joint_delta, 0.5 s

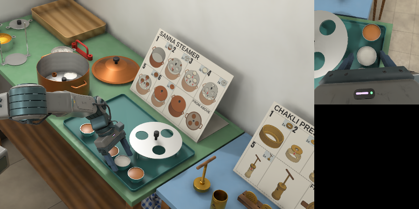R joints -91 -57 -123 112 -104 61 -61, 375 -469 37, -2 -56 -83, -100 5 -1, 80. Torso joints 469. Camera -628 -1066 1271, 70 33 -64, 49 -87 8

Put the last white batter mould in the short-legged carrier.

R501500500502496498499466
